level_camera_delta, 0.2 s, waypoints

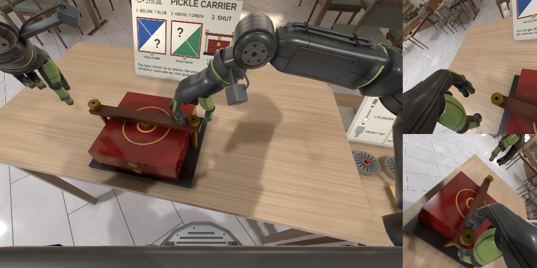R -18 346 288, 1 100 -1, -99 1 16, 41, tips 15 19 125, 24 74 125, 6 75 125, -10 41 66, -22 40 60. L -322 286 318, 0 100 0, 62 0 -78, 40, tips 15 -19 124, 24 -74 125, 7 -75 125, -10 -40 66, -21 -39 59. Base. Head 0 55. Camera 505, 0 82 57, 100 0 0

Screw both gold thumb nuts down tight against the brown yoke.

R500501500500471500501t500500500i500500500m500500500r500500499l500500500 L511505510499471500499t500500500i500500500m500499500r500500500l500500500 B500500500
